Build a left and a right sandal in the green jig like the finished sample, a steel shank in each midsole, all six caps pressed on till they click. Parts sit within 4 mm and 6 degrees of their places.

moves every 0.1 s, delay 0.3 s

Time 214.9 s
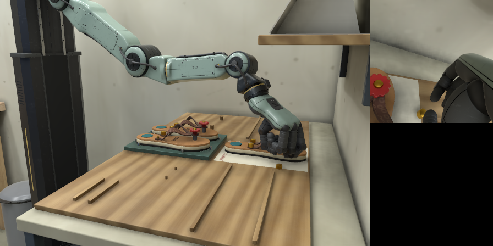C515 R567578449500600500564500423006t522538629i524574630m508552589r487548579e472518516

R500506500t500501500
R500504500t500505500i500496501
hold
Rt500504500i500495500
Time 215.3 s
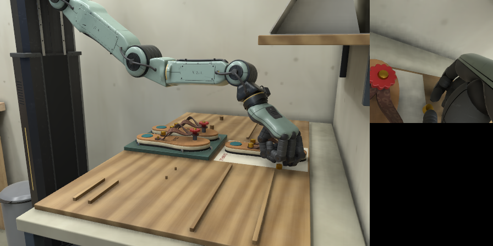C515 R567583449500600500564500423006t522538629i524574630m508552589r487548579e472518516

Rt500498500i500499500
Rt501500499i501498499
Rt501502498i501497498m500500497r500500497
Rt501504498i501496498m500500496r500500496
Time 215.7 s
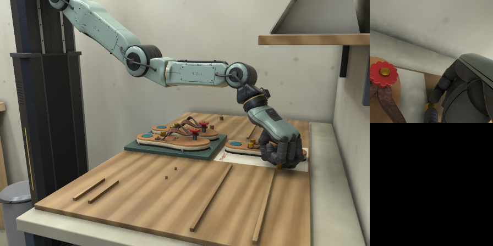C515 R567583449500600500564500423001t522541629i524571631m508552589r487548579e472518516

Rm500500496
Ri500496498m500500496r500500497
R500494500t500505498i500495498m500500496r500500497
R499486500m500500496r500500497
